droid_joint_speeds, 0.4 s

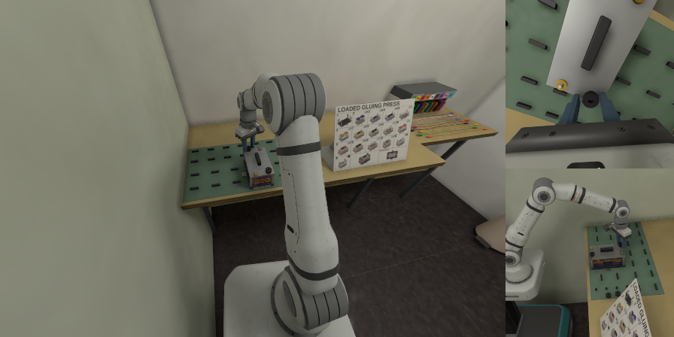R joints -9 31 87 0 62 155, 638 96 950, 0 0 -100, -56 83 0, 35. Torso joints 423. Camera 4 142 1456, 69 -7 -72, -10 -99 0

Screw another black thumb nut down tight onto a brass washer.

[0.01, -0.04, -0.05, 0.00, 0.10, 0.00, 0.66, 0.000]
